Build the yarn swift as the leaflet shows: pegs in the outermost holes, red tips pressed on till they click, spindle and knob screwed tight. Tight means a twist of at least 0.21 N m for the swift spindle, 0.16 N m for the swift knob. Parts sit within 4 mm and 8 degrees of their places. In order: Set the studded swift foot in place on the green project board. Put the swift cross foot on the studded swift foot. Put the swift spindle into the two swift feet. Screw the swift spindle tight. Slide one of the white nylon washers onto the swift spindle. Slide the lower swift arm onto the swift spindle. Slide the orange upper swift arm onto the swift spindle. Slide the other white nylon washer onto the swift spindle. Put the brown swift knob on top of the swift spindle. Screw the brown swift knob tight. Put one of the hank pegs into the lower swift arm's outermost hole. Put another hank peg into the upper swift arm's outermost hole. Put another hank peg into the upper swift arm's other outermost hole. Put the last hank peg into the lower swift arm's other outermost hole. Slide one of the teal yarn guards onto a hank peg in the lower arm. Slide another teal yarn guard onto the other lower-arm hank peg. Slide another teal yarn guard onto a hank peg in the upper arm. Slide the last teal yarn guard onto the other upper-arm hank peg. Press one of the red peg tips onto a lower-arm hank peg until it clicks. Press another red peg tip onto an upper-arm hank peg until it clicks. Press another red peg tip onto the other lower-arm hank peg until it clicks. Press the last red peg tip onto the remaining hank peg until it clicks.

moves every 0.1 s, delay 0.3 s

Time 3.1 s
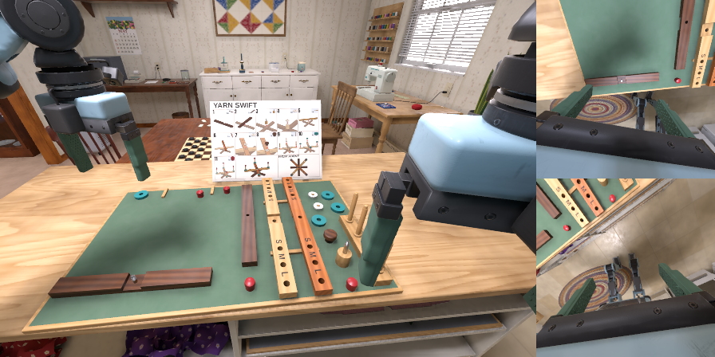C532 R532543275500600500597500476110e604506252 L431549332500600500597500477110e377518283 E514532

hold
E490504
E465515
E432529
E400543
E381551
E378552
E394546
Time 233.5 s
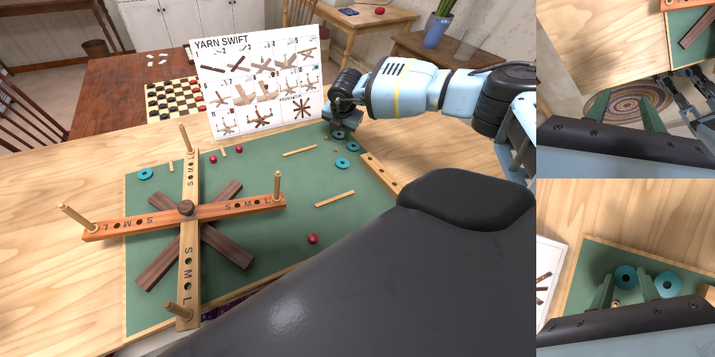C552 R558624398522593530580501440040e595548327 L382564252500600500599500485050e366542184 E470551

hold
R500500500500500500493
R500500500500500500504
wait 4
R497489499
R491477497499500501500
R478471492498500502500
R466471488496500502500
R458472486496500502500e482488509
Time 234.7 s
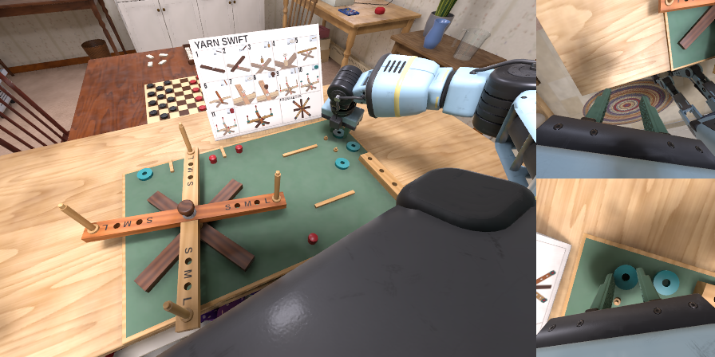C552 R556619397521593530580501439038e596546327 L382564252500600500599500485050e366542184 E470551

R456475485496500503500e480488509
R456477485496500503500
R455478485496500503500
R455479485496500503500
R455478485497500503500
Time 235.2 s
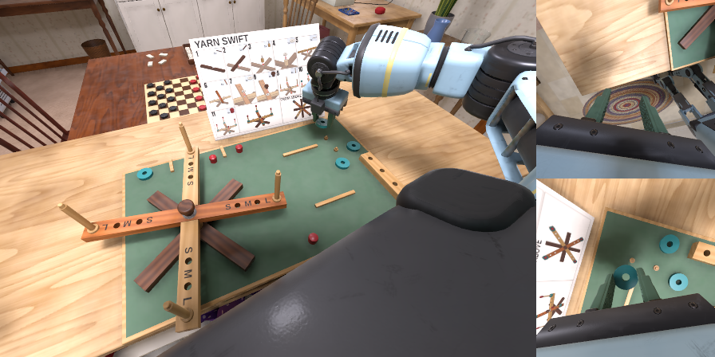C552 R534605390517596523580501439038e587541331 L382564251500600500599500485050e366542184 E470551

R455478485497500503500
R455478484496500503500
R455478484496500503500
R455479485496500502500e464487503
R454478485497500502500
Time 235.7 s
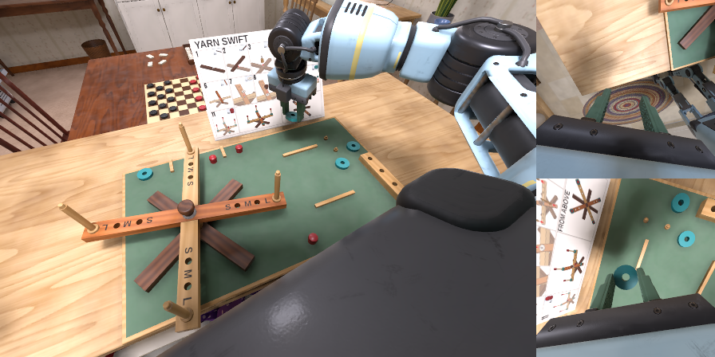C552 R509593381512598516579501439038e572537335 L382564251500600500599500485050e366542184 E470551

R455478485497500503500
R455478485496500503500
R455478485496500503500
R455478485497500503500
R455478485497500503500
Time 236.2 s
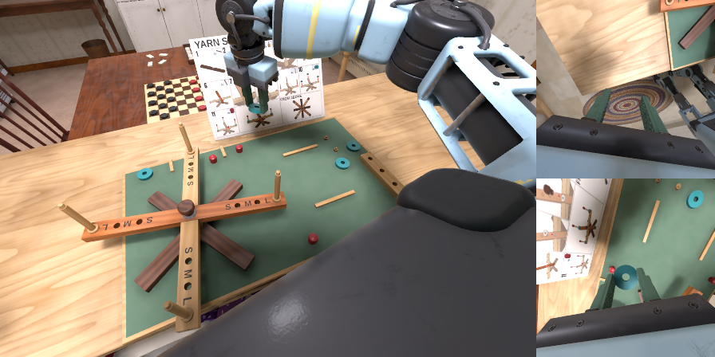C552 R485581372507599509579500439038e551531335 L382564251500600500599500485050e366542184 E470551

R455479484497500503500
R454480484497500503500
R454484484497500503500
R456488486497500503500
R468500490498499502500
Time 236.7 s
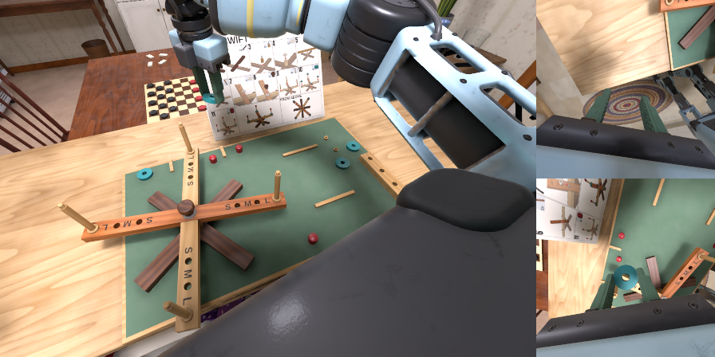C552 R460569363502600503579500439038e528526329 L382564251500600500599500485050e366542184 E470551

R482512494499500501500
R493512498
R498504500500500501500
hold
hold
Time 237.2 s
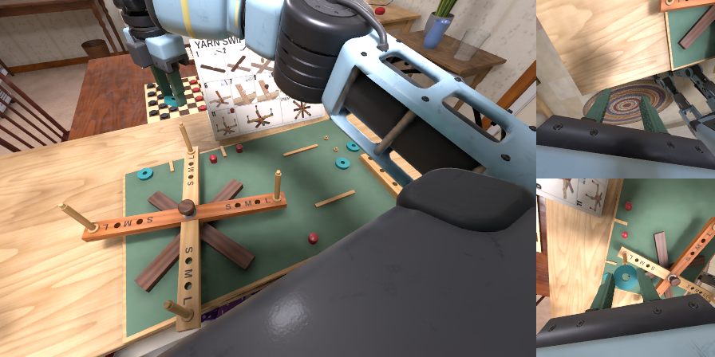C552 R445570358499600499579500439038e512527320 L383564251500600500599500485050e366542184 E470551

hold
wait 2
R500507500500500499500
R499515499500500498500
R498519499
R499519500
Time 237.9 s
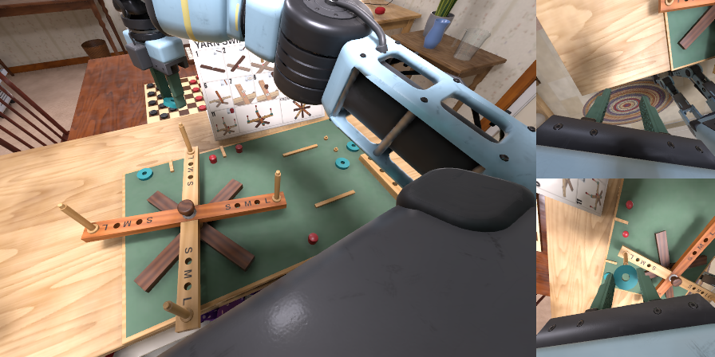C552 R445570358499600499579501439038e512527321 L382564251500600500599500485050e366542184 E470551

R500517501
R501513500
R500510500
R500508501
R501506501
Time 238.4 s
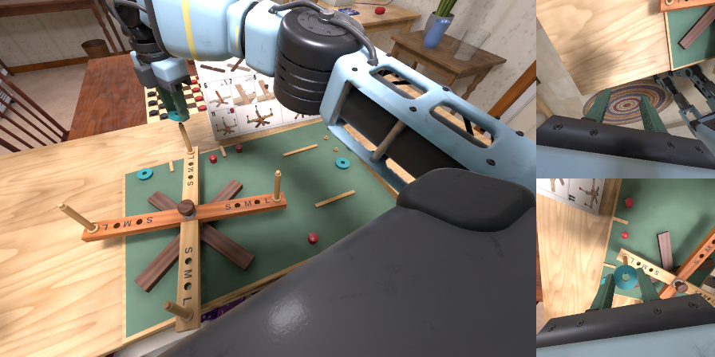C552 R445579358500600499579499439038e512532322 L382564251500600500599500485050e366542184 E470551

R501504501
R501504501
R500504501
R500504500
R500504499501500499500
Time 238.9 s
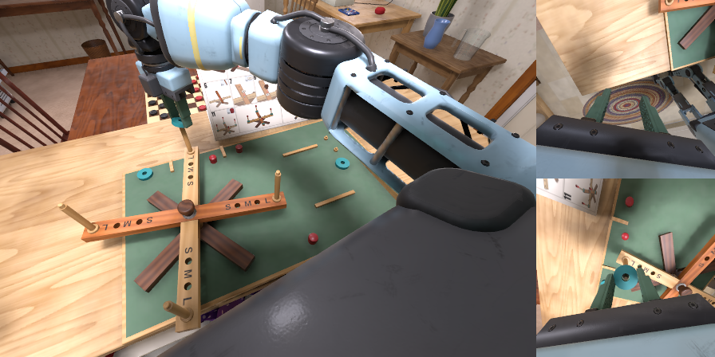C552 R445583359500600499579499439038e513534322 L382564251500600500599500485050e366542184 E470551

R500503499506500496500
R499501499511500492500
R498500499514500489500
R498500499514500489500
R499501499514500489500
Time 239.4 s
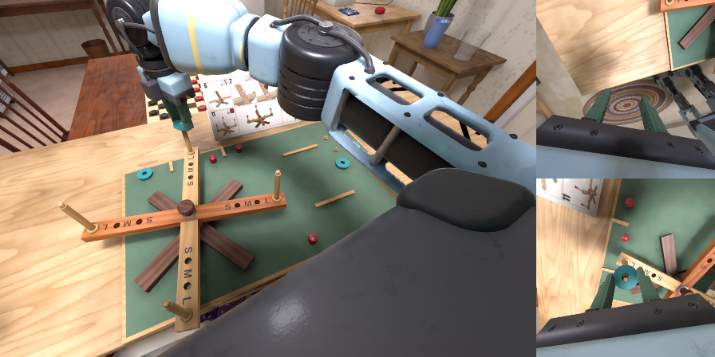C552 R445585358504600505579500439038e512534322 L382564251500600500599500485050e366542184 E470551

R500502499513500490500
R500503499508500494500
R500503500
R500503500
hold
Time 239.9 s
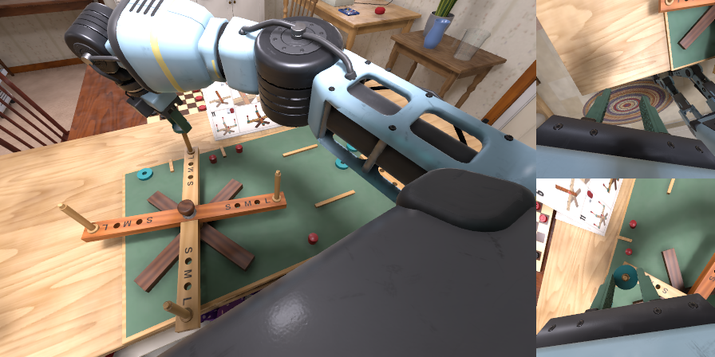C552 R444586358523593529579500439038e505533317 L382564251500600500599500485050e366542184 E470551

hold
hold
hold
R500510500
R500520500
R500526500
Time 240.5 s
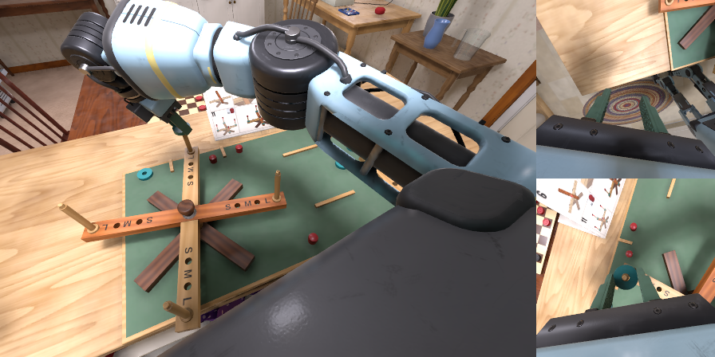C552 R444587358523593530579500439038e505533317 L382564251500600500599500485050e366542184 E470551

R500526501
R500524500
R500519500
R500514500
R500510500
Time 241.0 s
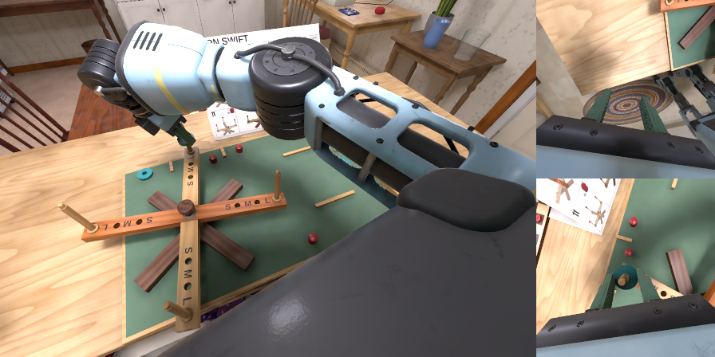C552 R445598358523593530579499439038e505540317 L382564251500600500599500485050e366542184 E470551

R500506500
hold
hold
hold
R500500500500500499516
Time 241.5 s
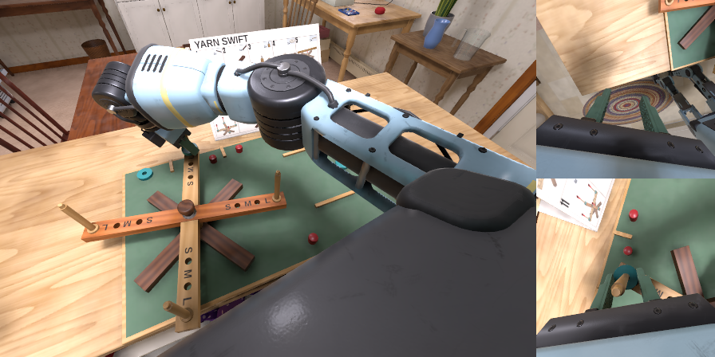C552 R445604358523593530579500439038e504543317 L382564251500600500599500485050e366542184 E470551

hold
hold
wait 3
R500493500
R500484500
R500473500
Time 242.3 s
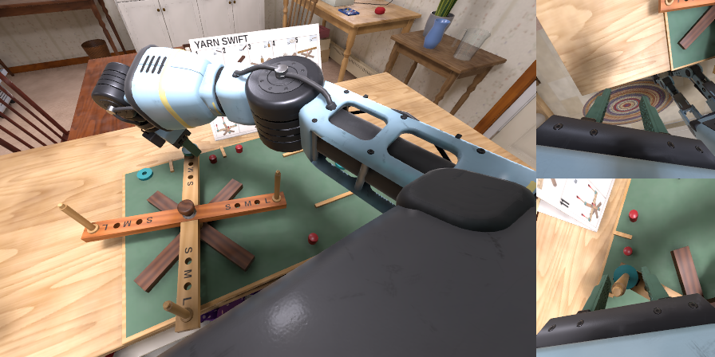C552 R445604358524592530579499439054e504543316 L382564251500600500599500485050e366542184 E470551

R500465499
R500460499
R503461500
R512465502500503500500
R524472505500507501500
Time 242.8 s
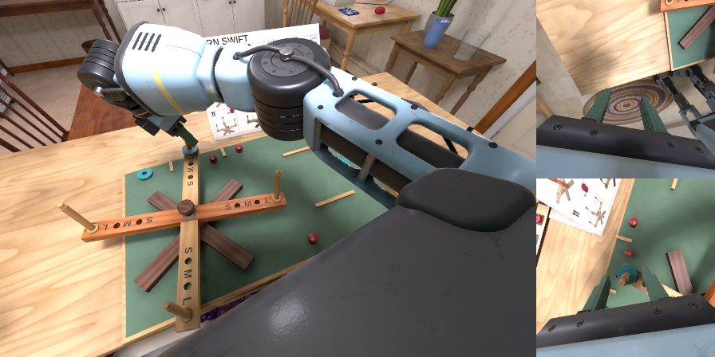C552 R444591358524592530579499439054e505534316 L382564251500600500599500485050e366542184 E470551

R539487508500510500500
R550502510500512500500
R553511511499512500500
R553514511499512500500
R553515510499513500500
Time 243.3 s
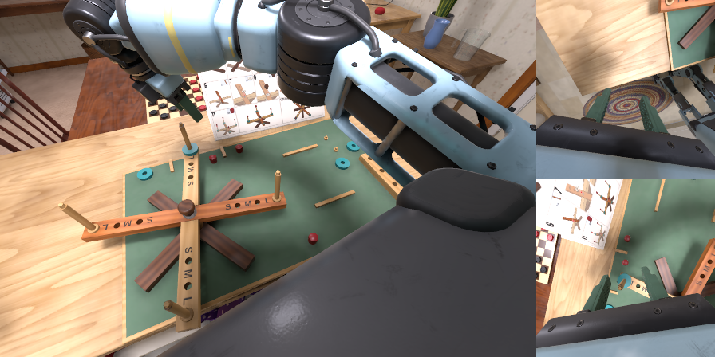C552 R457577360527592527572500431054e520527326 L382564251500600500599500485050e366542184 E470551

R553515510500513500500e545503513
R553515510500513500500
R552515510499513500500
R552515511499512500500
R552515511500512500500
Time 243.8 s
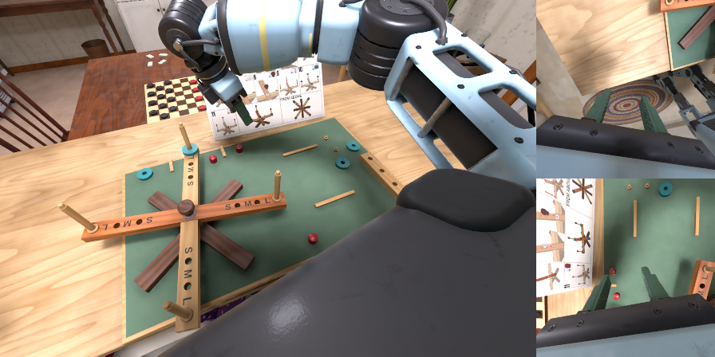C552 R487585366532593520554500416054e546529334 L383564251500600500599500485050e366542184 E470551

R552515510500513500500
R552515510500513500500
R552515510500512500500
R552515510500512500500e535505494
R552515510500512500500e534505492
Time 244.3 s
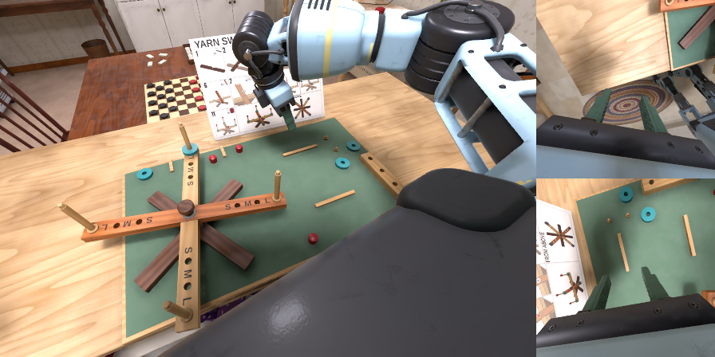C552 R515593372535593512532500405054e569534335 L383564251500600500599500485050e366542184 E470551

R552514510500512500500e532506491
R552516510500513500500e527507492
R551517511500513500500
R549521510500512500500
R545524509500511500500
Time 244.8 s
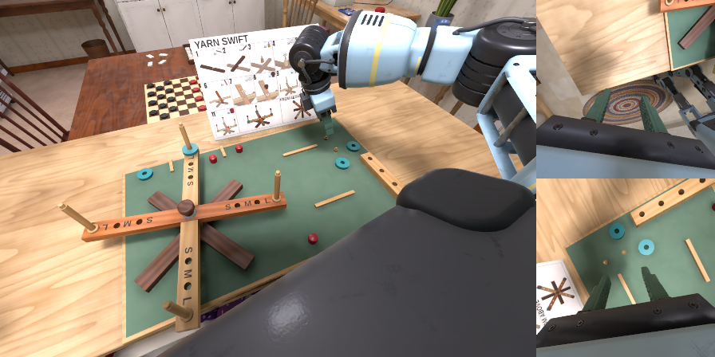C552 R544601378537593503509500400054e587538331 L382564252500600500599500485050e366543184 E470551

R531525506500509500500
R516523503500506500500
R505514501
hold
hold
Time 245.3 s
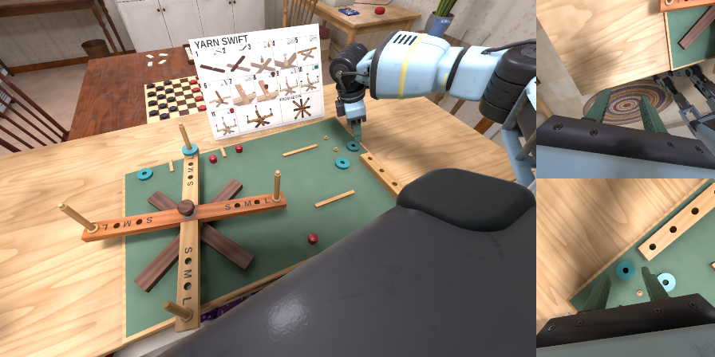C552 R566614383536593495488500401054e595543328 L382564251500600500599500485050e366542184 E470551

R500500500
hold
hold
R500510500500501500500
R500520499
R500521500
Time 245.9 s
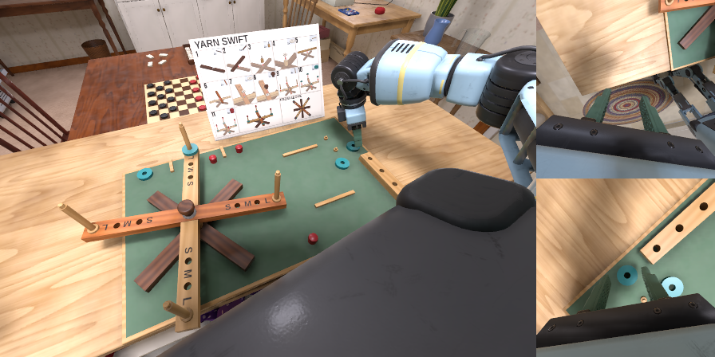C552 R567616383536593495488500401054e595543328 L382564251500600500599500485050e366542184 E470551

R500515500
R500507500
R500502500
hold
hold
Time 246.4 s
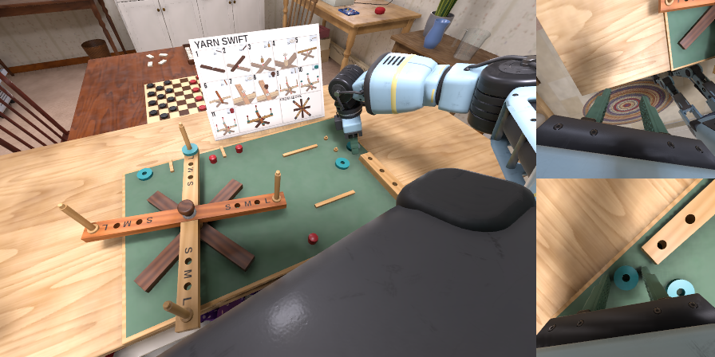C552 R567624383537593495487500401054e593547329 L382564251500600500599500485050e366542184 E470551

hold
R500500500501500500493
hold
R500500500500500500493
hold
R500500500500500500493
hold
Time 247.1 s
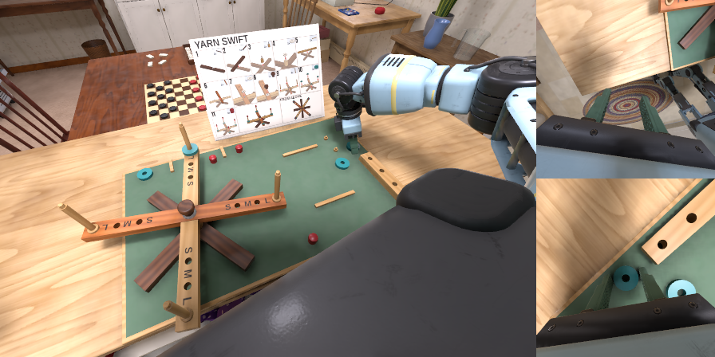C552 R567624383536593496487500401041e593547329 L382564251500600500599500485050e366542184 E470551

hold
hold
R500500500500500500493
R500500500500500500504
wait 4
R500486500
R499470499500500501500
R496457496500500503500
R492452491500500503500e512481494
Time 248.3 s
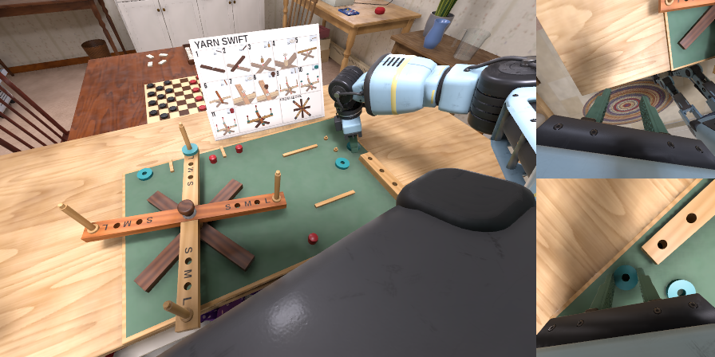C552 R567624383537593495487500401038e594546328 L382564251500600500599500485050e366542184 E470551

R485454482500500503500e512481493
R477460473500500503500
R471469467500500503500
R468478462499500503500
R466484459499500503500
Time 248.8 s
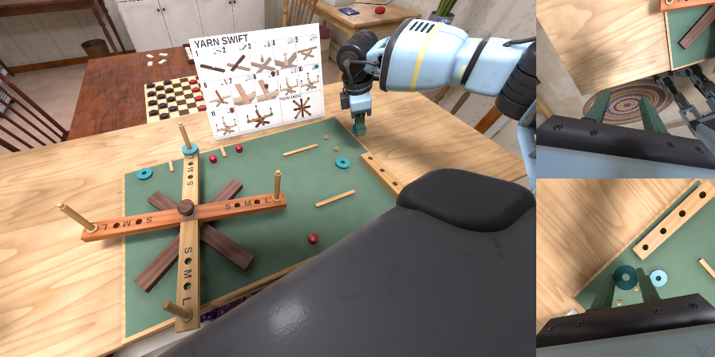C552 R562600377531595497487501401038e600537325 L383564251500600500599500485050e366542184 E470551

R464487459500501504500
R464488458500501504500e494493503
R464489458500500504500e489491505
R463489458500500504500
R463489458499500504500
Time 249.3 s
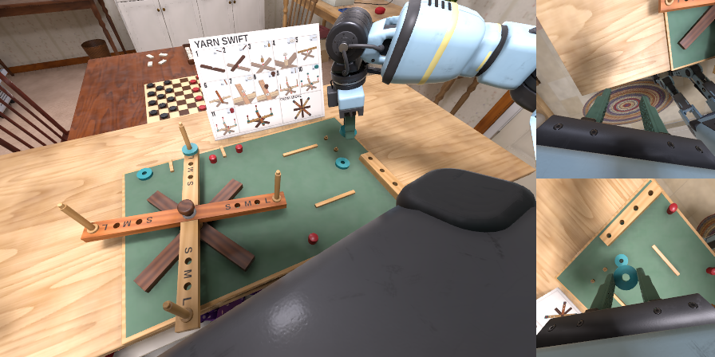C552 R544589356525597497487501401038e600534325 L383564251500600500599500485050e366542184 E470551

R464488458499500503500
R464488458500500503500
R464489458500500504500e472488510
R464489458500500504500e470486508
R464488458500500504500e464486508
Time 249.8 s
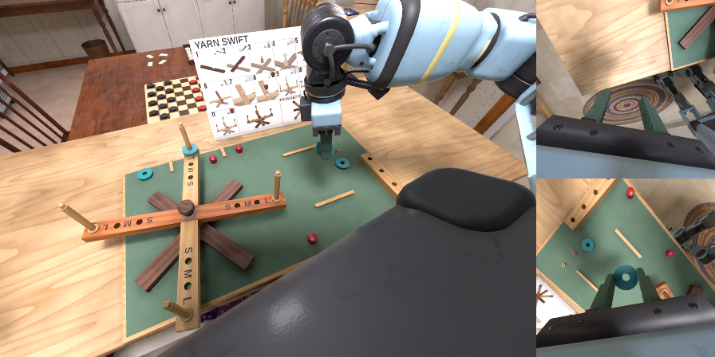C552 R525583333519598498487501401038e590530329 L382564252500600500599500485050e366542184 E470551

R463488458499500504500e462486507
R463487459500500504500
R464488459500500504500
R464488458500500504500
R464488458500500504500
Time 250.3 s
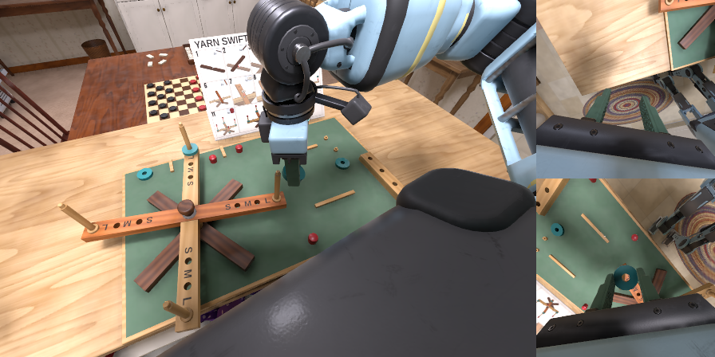C552 R505576310513599499487500401038e570522333 L382564251500600500599500485050e366542184 E470551

R464488459500500504500e453482492
R464488459500500504500e453481488
R464488459500500504500e452483484
R464489458500500504500e454485482
R464492458500500504500e454488479
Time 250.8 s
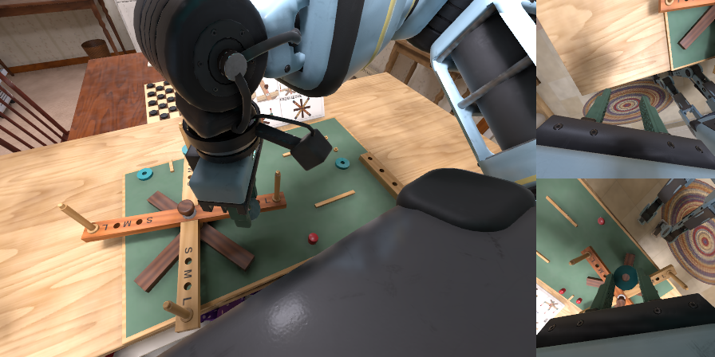C552 R486569287506600500487501401038e544513330 L382564251500600500599500485050e366542184 E470551

R466498460500500503500e457493479
R475508471500500503500e469498484
R486516484
R495512494
R499505499
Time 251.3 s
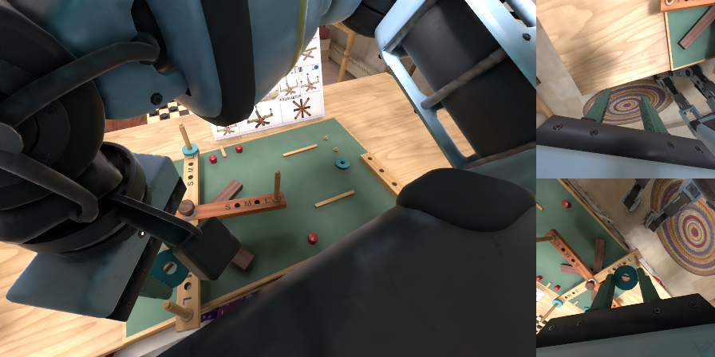C552 R467566264500600500487500401038e521507319 L382564251500600500599500485050e367542184 E470551

hold
hold
hold
hold
hold
R499506501
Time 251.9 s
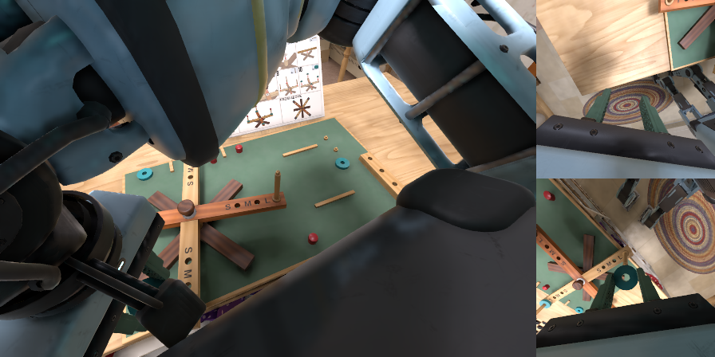C552 R465570262499600500487500401038e519509318 L382564251500600500599500485050e366542184 E470551

R499513501500500499500
R500517501
R500519501500500499500
R500517500
R500514499
R500510499
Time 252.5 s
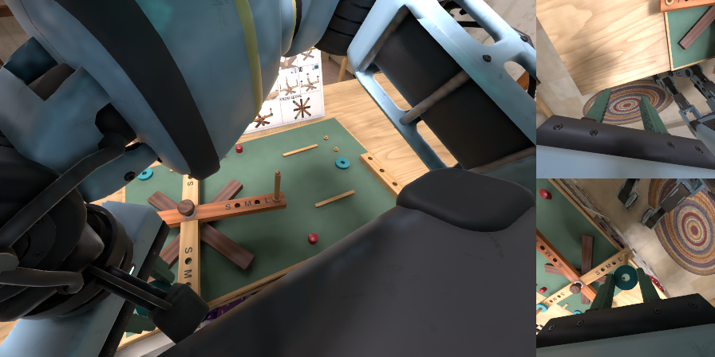C552 R465577262500600500487500401038e517512319 L382564251500600500599500485050e366542184 E470551

R500508500
R501506500
R502505500
R502504500
R501504500
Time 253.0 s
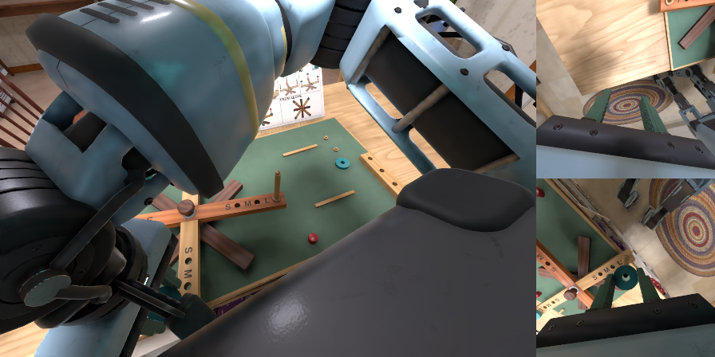C552 R465582262500600500487500401038e516515319 L382564251500600500599500485050e366542184 E470551

R500504500
R499503500500500499500
R499502501499500493500
R498501501498500486500
R498501500498500483500
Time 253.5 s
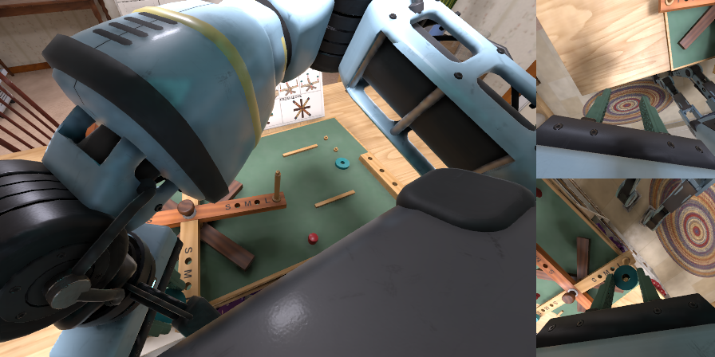C552 R465584262501600500487500401038e515516320 L382564251500600500599500485050e366542184 E470551

R499501500498500482500
R499501500497500482500
R499502500497500484500
R500504500499500491500
R500504500500500497500
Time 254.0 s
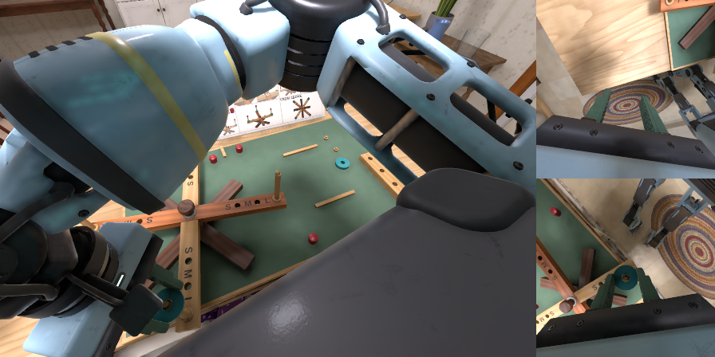C552 R464585262531595496487500401038e506521314 L382564251500600500599500485050e366542184 E470551

hold
hold
hold
hold
hold
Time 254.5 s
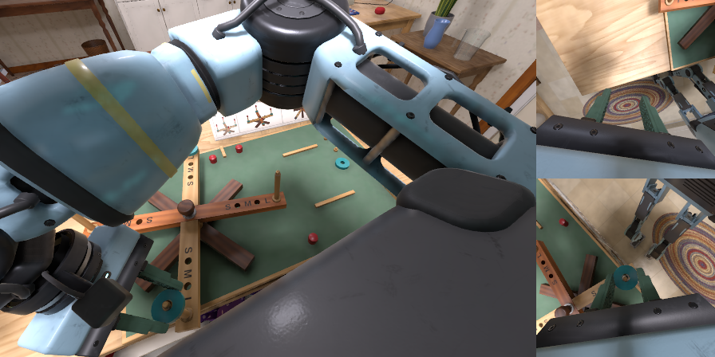C552 R464586262539592495487500401038e503523313 L382564251500600500599500485050e366542184 E470551

R500510500
R500520500
R500526500
R500527500
R500525500
R500519500e496508498
R500514500e497504498
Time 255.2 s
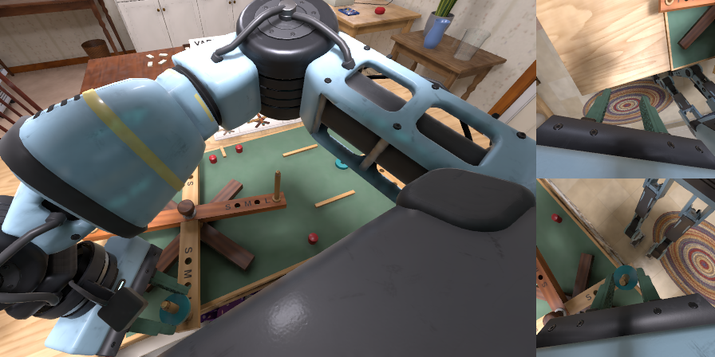C552 R464597262539592495487500401038e502529313 L382564251500600500599500485050e366542184 E470551

R500510500
R500506500
hold
hold
hold
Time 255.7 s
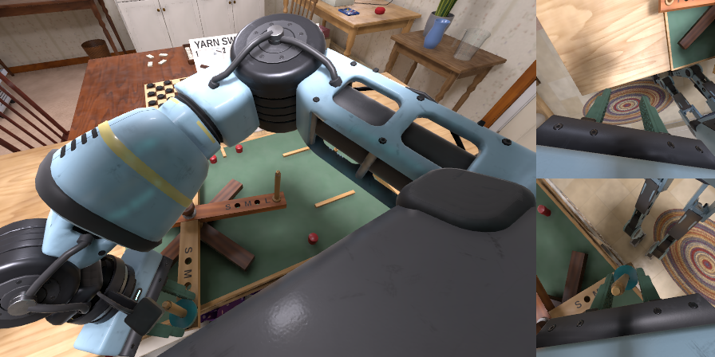C552 R464604262539592495487500401038e501532313 L382564251500600500599500485050e366542184 E470551

R500500500500500500516
hold
hold
hold
hold
hold
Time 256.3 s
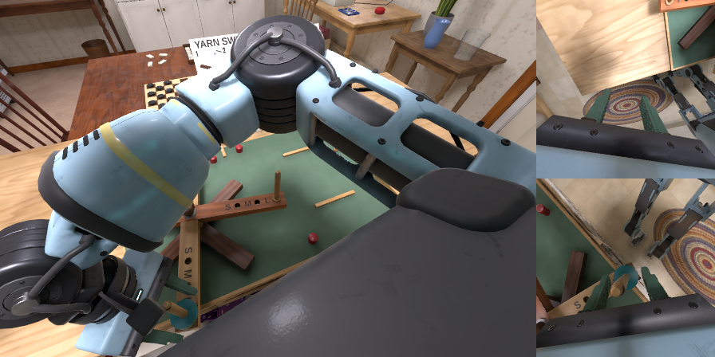C552 R464604262539592495487500401054e501532313 L382564251500600500599500485050e366542184 E470551

R500493500
R500485500
R500475500
R500467500
R500462500
R500461500
R502460502
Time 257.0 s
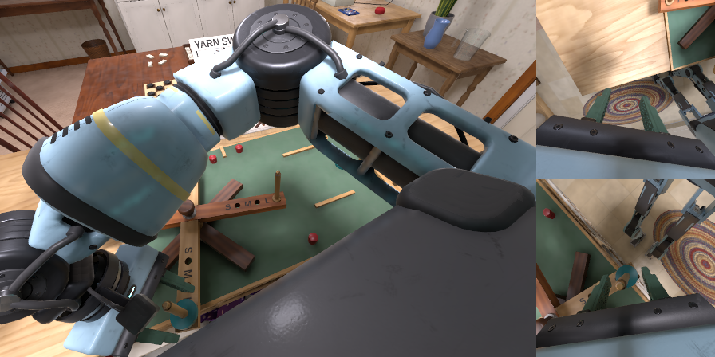C552 R464596262539592495487500401054e502526313 L383564251500600500599500485050e366542184 E470551

R506460506
R516467517
R527477529
R533490537
R535500539e544498525
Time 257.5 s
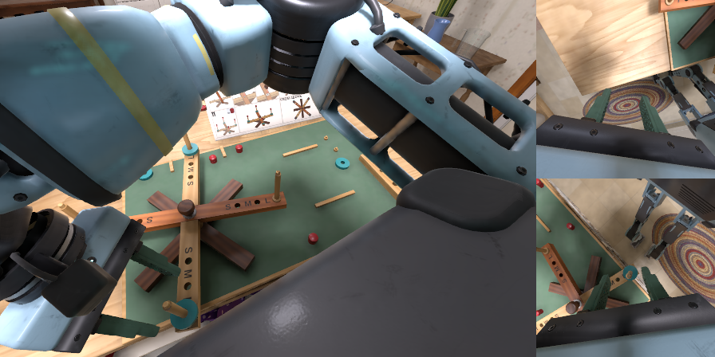C552 R466574264538592495487500401054e509516315 L383564251500600500599500485050e367542184 E470551

R535505539
R535507539
R535509539e547496514
R535508539e548493510
R535507538501500500500e546502509
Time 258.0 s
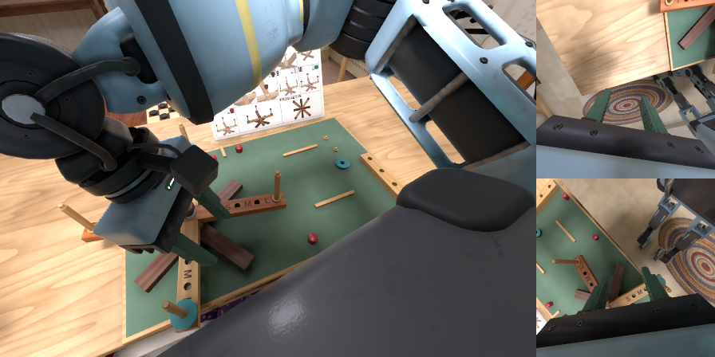C552 R484572285538592494487500401054e533516328 L382564252500600500599500485050e366542184 E470551

R534508538e546510509
R534508539500500500500e545508505
R534508539e544498499
R535509539e543500497
R535507538e540508497
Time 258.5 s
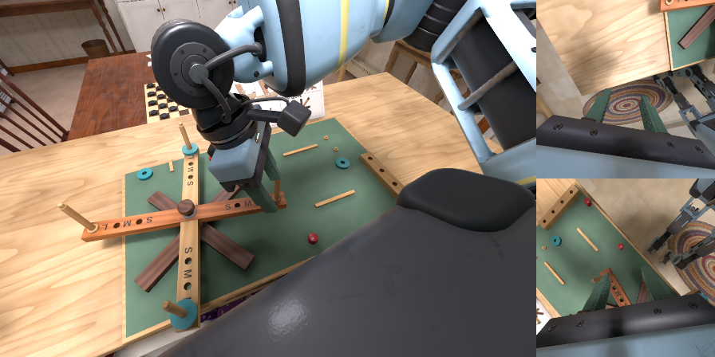C552 R503576306538592495487500401054e559517333 L382564251500600500599500485050e366542184 E470551

R535508539e539511496
R534508539
R534508539
R534508539501500501500
R535509539
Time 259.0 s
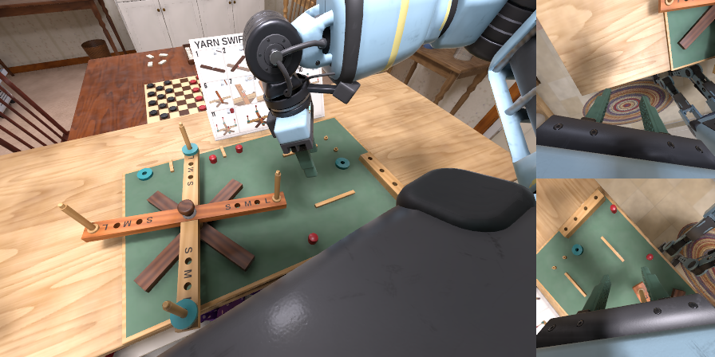C552 R523581328538592494487499401054e581521330 L383564251500600500599500485050e366542184 E470551

R535510538e522507492
R533513537
R531518536
R528527533
R524535528
